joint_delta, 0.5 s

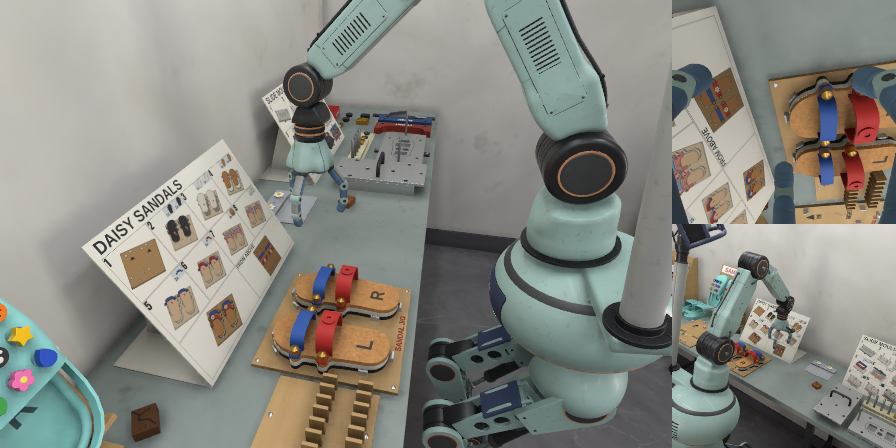R joints 1 16 108 6 45 -146, 437 11 148, 0 7 -100, -78 62 4, 108, tips 0 -64 147, 53 31 147, -53 30 147. Torso joints 203. Base. Camera 201 724 587, 21 -81 -54, -97 -24 -1

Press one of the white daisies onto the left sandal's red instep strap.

R611580362501559544466t500514500i482490496m518490495 B500500500
